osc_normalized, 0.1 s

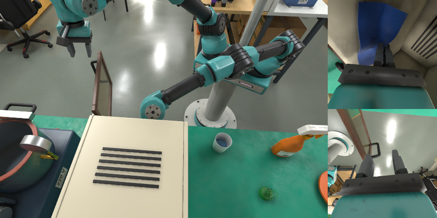R 741 -481 1179, 15 -5 -99, 64 -76 13, 47. L 908 -105 966, 67 22 -71, 66 26 71, 3. Camera 1048 53 1587, -49 -28 -83, -51 86 0

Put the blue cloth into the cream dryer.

[0.000, 0.000, 0.000, 0.000, 0.000, 0.000, 0.01, 0.000, 0.000, 0.000, 0.000, 0.000, 0.000, 0.89]
